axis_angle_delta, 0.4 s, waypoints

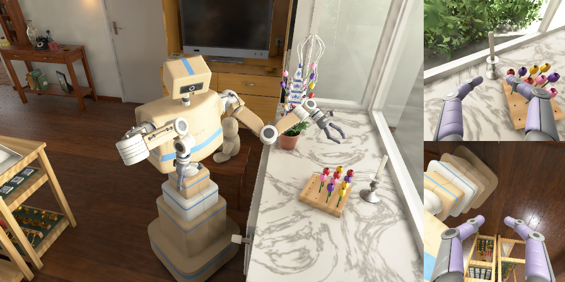R 245 -207 236, -15 -5 -99, 62 -78 -5, 36, tips 0 -27 146, 0 26 147. L 570 578 273, 87 6 -48, 7 -100 0, 42, tips 0 29 145, 0 -29 146. Base. Camera 1055 -715 1110, -63 54 -56, 66 75 -2

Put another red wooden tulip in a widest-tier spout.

right position: 0.0 0.0 0.0; gripper: 3.6; thumb: 0.0 -0.1 0.0; index: 0.0 0.0 0.0
left position: 0.6 -9.6 -6.4; rotation: 0.01 -0.05 -1.00 27.2; gripper: 4.2; thumb: 0.0 0.1 0.0; index: 0.0 0.0 0.0
